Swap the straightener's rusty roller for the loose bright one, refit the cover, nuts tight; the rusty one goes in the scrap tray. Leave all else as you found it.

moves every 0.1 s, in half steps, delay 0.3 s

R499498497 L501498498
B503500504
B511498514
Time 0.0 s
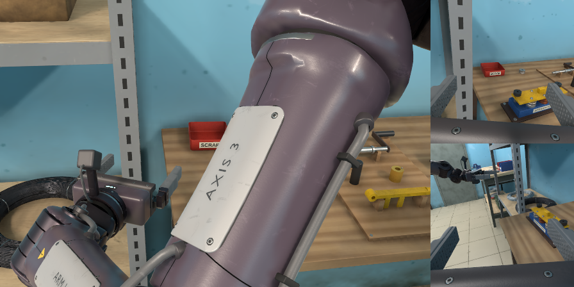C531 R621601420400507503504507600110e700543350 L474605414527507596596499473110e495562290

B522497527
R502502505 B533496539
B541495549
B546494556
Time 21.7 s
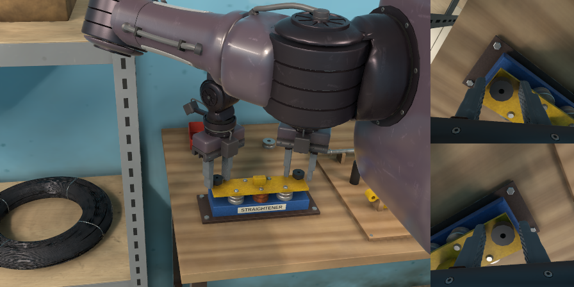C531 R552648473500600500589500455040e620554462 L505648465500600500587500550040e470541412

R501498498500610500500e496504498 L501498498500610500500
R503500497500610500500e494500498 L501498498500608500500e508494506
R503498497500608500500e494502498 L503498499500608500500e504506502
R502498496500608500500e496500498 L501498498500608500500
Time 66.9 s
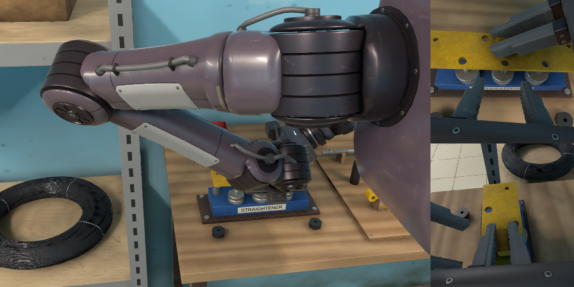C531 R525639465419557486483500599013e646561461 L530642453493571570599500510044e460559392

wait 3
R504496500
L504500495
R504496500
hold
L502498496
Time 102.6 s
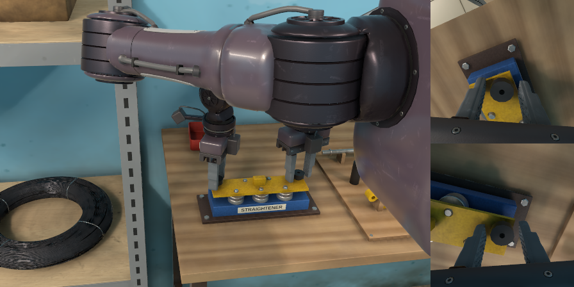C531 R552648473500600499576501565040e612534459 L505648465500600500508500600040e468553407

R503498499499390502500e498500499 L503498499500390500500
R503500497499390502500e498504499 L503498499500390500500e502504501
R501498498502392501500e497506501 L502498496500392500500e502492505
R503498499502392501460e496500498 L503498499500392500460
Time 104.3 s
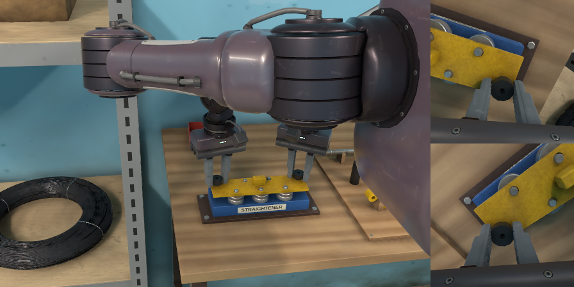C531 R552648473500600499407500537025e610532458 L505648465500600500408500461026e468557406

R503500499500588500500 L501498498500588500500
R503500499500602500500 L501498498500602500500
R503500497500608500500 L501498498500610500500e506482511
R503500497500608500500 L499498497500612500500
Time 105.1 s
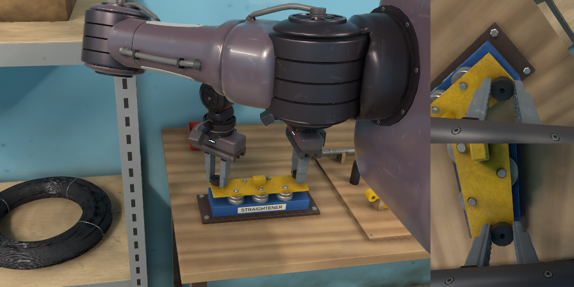C531 R552648473500600500505500600025e616543461 L505648465500600500433500574026e468549409

R502498496498610499500 L500498500502610501500
R502498494498610499500 L500498500502610501500
R502498494498610499500 L500498500500612500500
R502498494498608499500e494512498 L500498500500612500500
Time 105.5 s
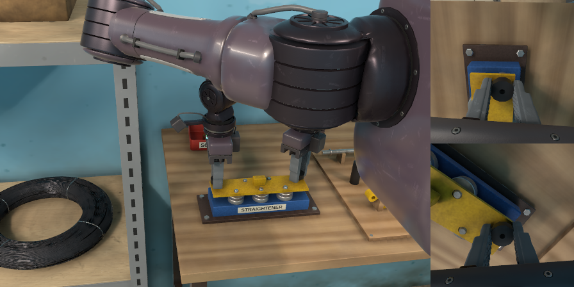C531 R552648474500600500578500563025e619551462 L505648465500600500510500600025e469545410

R502498494498608499500e494504498 L500498500502610501500
R502498494498610499500e494502498 L500498500502610501500
R502498496498608499500e494498498 L500498500500612500500
R502498496498608499500e494502498 L500498500500612500500
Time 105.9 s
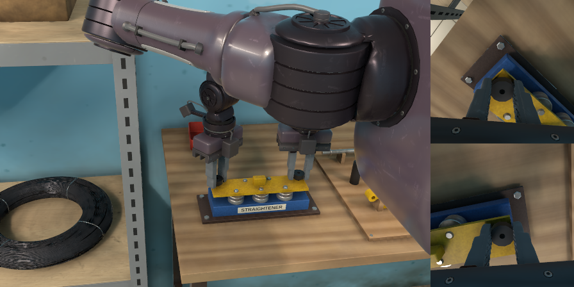C531 R552648474500600500599500485025e620554461 L505648465500600499581500559025e470541412

R500498496497610501500e494498499 L500498500500612500500
R500498496497610501500e494498499 L500498500500610500500e505496504
R500498496498610499500e494504498 L500498500501610498500
R500498496498612499500e494502498 L500498500501612498500e500506500
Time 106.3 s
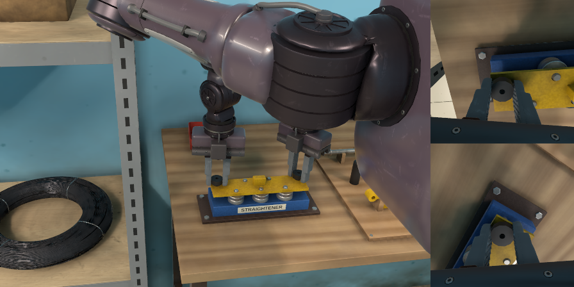C531 R552648473500600500555500417025e620554461 L505648465500600499598500480025e472536414

R500498496500612500500e496502498 L500498500500614500500
R502498496500614500500e496500500 L500498500500612500500e504504506
R502498496498616499500 L500498500502614501500
R502498496500612500500e496506498 L500498500502614501500
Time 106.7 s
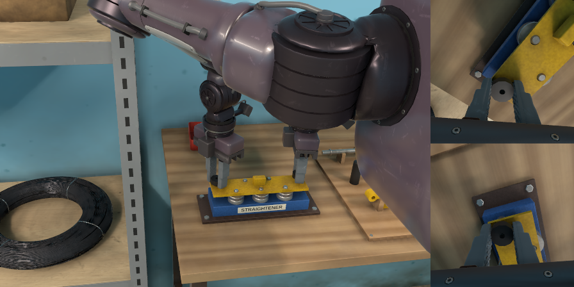C531 R552648473500600500478500402025e620554461 L505648465500600499552499415025e472536414

R502500496500598500500e498500499 L502498501500600500500
R502500496499578502500 L503498499500580500500
R502500496499546502500 L503498499500546500500
R501500498500518500500 L503496499500516500500
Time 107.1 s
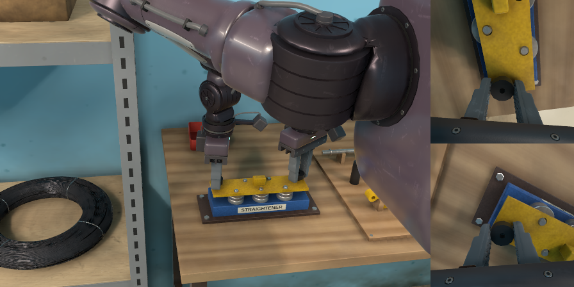C531 R552648473500600500415500447026e620555461 L505648465500600500477500403027e473534415

hold
hold
hold
hold
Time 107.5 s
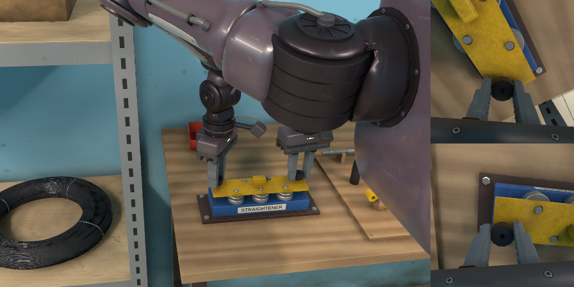C531 R552648473500600499407500465026e621556461 L505648465500600500459500409025e474533415

hold
hold
R501498498500502500518 L503494499500504500519
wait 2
L503494497500502500500
hold
L502500496
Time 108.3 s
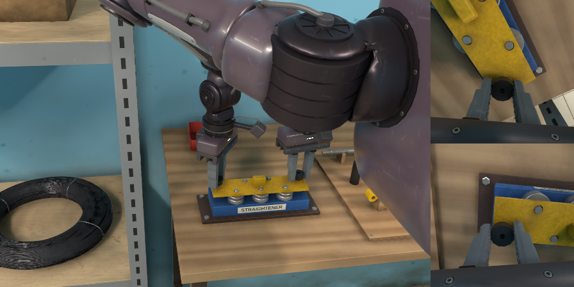C531 R552648473500600499406500465033e620556461 L505648465500600500458500409025e474532415

R503492499500500500516 L501492498500502500516
R503478499 L501480498
R503456499499484502500e499462506 L503460497500484500500
R503436497501454503500e498426510 L504440495500454500500
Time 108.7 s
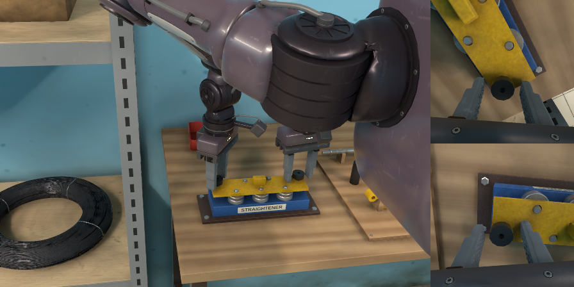C531 R552648473500600499406500466051e620556461 L505648465500600500457500410051e474532415

R513430486502428501509e502398505 L502430486500428500510
R530436467500410500500e517402501 L503436464499410502500
R544446449500402500500e535426500 L504446445499402502500
R553458438500400500500e544448499 L506456431500400500500
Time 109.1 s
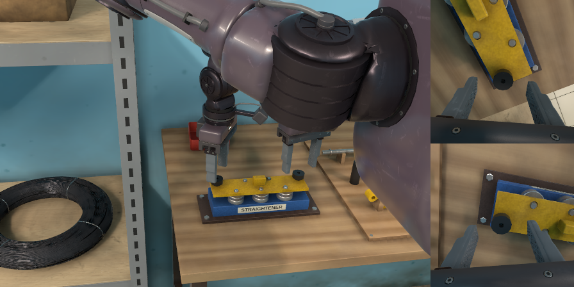C531 R552638473499600500417499445067e621541463 L505638465500600500479500402067e470528410

R549466443500412500500e540458498 L507464433500412500500
R540474454498432499500 L504472445500430500500
R528482466498452499500 L503480462499450502500
R517488481500470500500 L501488477499468502500
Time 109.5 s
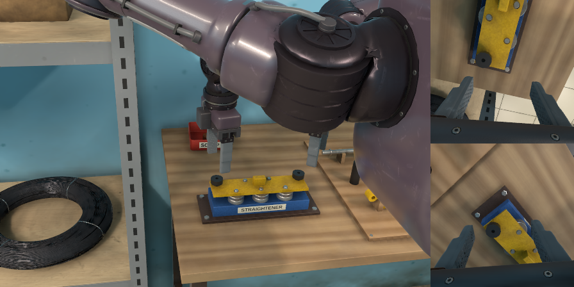C531 R561627462500600500475500403069e630527462 L506627453500600500549500413070e463527398

R510494491500484500500 L503494488498482499500
hold
L503498497500500500500
hold
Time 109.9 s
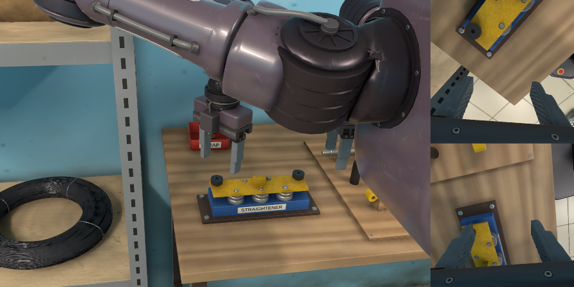C531 R566623456500600500508500400069e634524462 L506623446500600500576500434070e460528394

hold
hold
L501500498
hold
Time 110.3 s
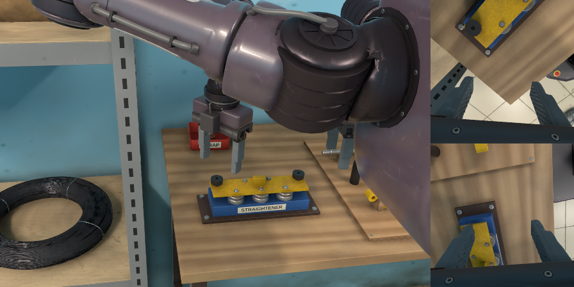C531 R566623456500600499509499400069e634524462 L506623445500600500576500435070e460528394

hold
L503500497
hold
R503498497
hold
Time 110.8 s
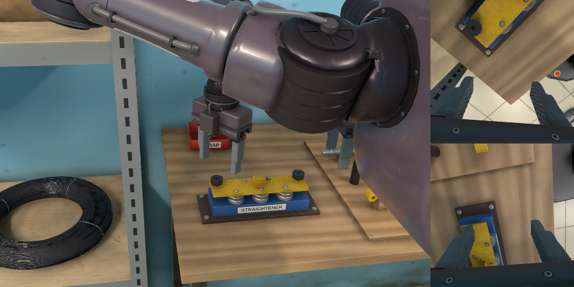C531 R566623456500600499509499400069e634524462 L506623445500600500576500435070e460528394

hold
hold
hold
hold
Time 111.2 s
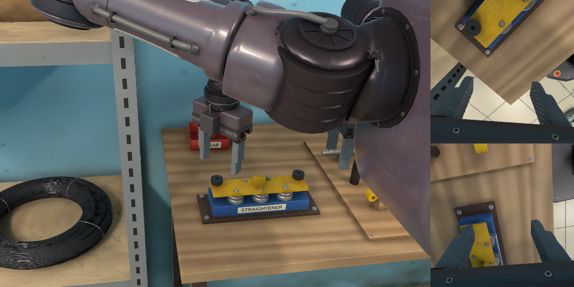C531 R566623456500600499509499400069e634524462 L506623445500600500576500435070e460528394

hold
hold
hold
hold
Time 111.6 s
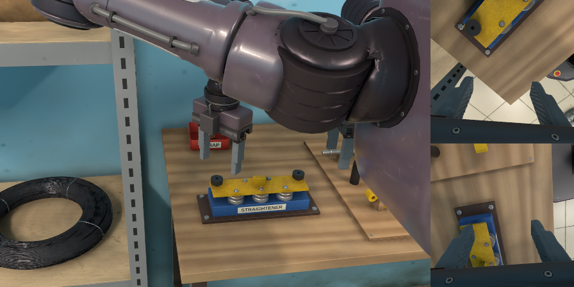C531 R566623456500600499509499400069e634524462 L506623445500600500576500435070e460528394

done
